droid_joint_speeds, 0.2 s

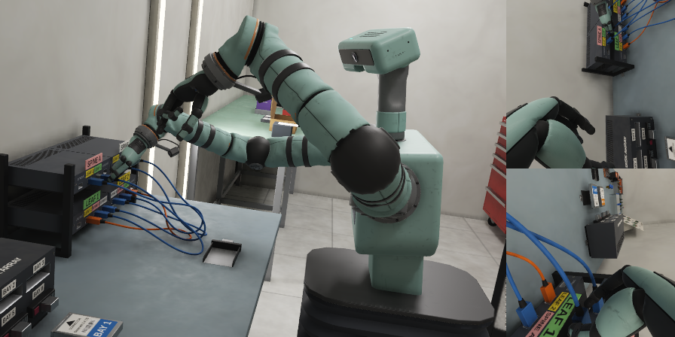R joints 76 29 -33 63 92 -74 -47, 692 -61 170, 59 0 -81, 0 100 0, 14, tips 14 20 104, 13 58 106, 6 37 56. L joints 97 102 -49 117 122 -96 28, 447 345 385, 28 41 -87, -82 57 0, 26, tips 13 -13 104, 13 -66 106, 5 -37 63. Torso joints 239. Base. Camera 204 1256 561, 10 -97 -23, -98 -13 11

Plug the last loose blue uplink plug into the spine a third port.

[-0.22, 0.18, -0.04, 0.55, -0.07, -0.03, 0.32, 0.93, -0.001, 0.007, 0.000, 0.000, -0.006, 0.000, 0.000, 0.000, 0.000, 0.00, 0.00, 0.00, 0.01, 0.00, 0.00, 0.00, 0.68, 0.000, 0.000, 0.000, 0.000, 0.000, 0.000, 0.000, 0.000, 0.000, 0.000, 0.000, 0.000, 0.00]
